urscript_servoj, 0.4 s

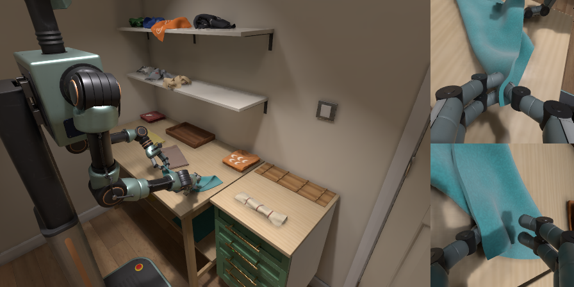R joints -11 -7 83 36 -42 -36, 461 -81 40, 55 47 -69, 78 2 63, 38, tips 0 -28 145, 12 27 146, -12 26 146. L joints -6 3 89 45 -74 13, 413 107 77, 17 -64 -75, -93 -35 8, 0, tips 0 7 143, 12 -6 145, -12 -6 145. Torso joints 878. Base. Camera -109 -893 816, 59 65 -48, 73 -68 -3
servoj([-0.1883, -0.1210, 1.4421, 0.6312, -0.7282, -0.6206]) # right
rq_move(179) # right
set_thumb([0.000, -0.028, 0.145]) # right
set_index([0.012, 0.027, 0.146]) # right
set_middle([-0.012, 0.026, 0.146]) # right
servoj([-0.1134, 0.0533, 1.5453, 0.7799, -1.2927, 0.2249]) # left
rq_move(255) # left
set_thumb([0.000, 0.007, 0.143]) # left
set_index([0.012, -0.006, 0.145]) # left
set_middle([-0.012, -0.006, 0.145]) # left
set_torso([0.878])
set_base([0.000, 0.000, 0.0000])

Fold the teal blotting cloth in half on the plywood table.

servoj([-0.1920, -0.1226, 1.4526, 0.6257, -0.7327, -0.6154]) # right
rq_move(178) # right
set_thumb([0.000, -0.027, 0.145]) # right
set_index([0.012, 0.026, 0.147]) # right
set_middle([-0.012, 0.026, 0.147]) # right
set_thumb([0.000, -0.013, 0.132]) # left
set_index([0.012, 0.009, 0.137]) # left
set_middle([-0.012, 0.009, 0.137]) # left
